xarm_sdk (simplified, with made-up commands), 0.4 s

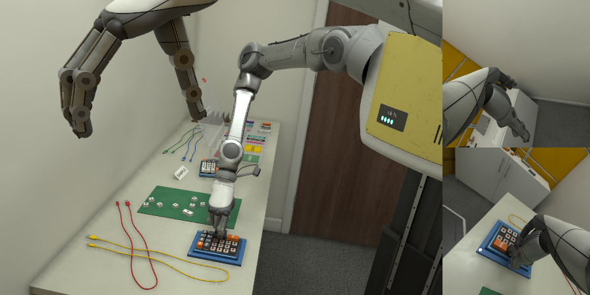R 306 -374 45, -1 -2 -100, 69 72 -2, 1, tips 18 39 122, 19 64 124, 7 49 67, -11 47 60. L 674 35 577, 0 0 -100, -100 0 0, 104, tips 9 10 133, 25 -112 135, 6 -113 135, -11 -113 131. Base. Camera 784 388 697, -47 -79 -39, -87 48 7
right.set_servo_cartesian([306.0, -374.4, 45.0, -178.8, 0.3, 136.2])
right.set_gripper_position(9)
right.move_thumb(17.8, 39.3, 122.4)
right.move_index(18.9, 64.4, 124.0)
right.move_middle(7.0, 48.8, 67.3)
right.move_ring(-11.0, 46.6, 60.0)
left.set_servo_cartesian([673.7, 35.1, 576.7, 179.9, 0.2, -90.0])
left.set_gripper_position(850)
left.move_thumb(8.8, 9.9, 133.1)
left.move_index(24.9, -112.4, 134.9)
left.move_middle(6.5, -112.6, 135.3)
left.move_ring(-11.3, -113.2, 131.3)
base.move(0.0, 0.0, 0.0)

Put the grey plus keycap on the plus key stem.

right.set_servo_cartesian([306.7, -374.0, 42.9, -179.3, -0.7, 135.4])
right.set_gripper_position(0)
right.move_thumb(18.8, 47.0, 119.3)
right.move_index(20.0, 57.3, 120.6)
right.move_ring(-11.0, 46.6, 59.9)
left.set_servo_cartesian([674.0, 35.2, 576.4, 179.8, 0.2, -90.0])
base.move(0.2, 0.1, 0.0)
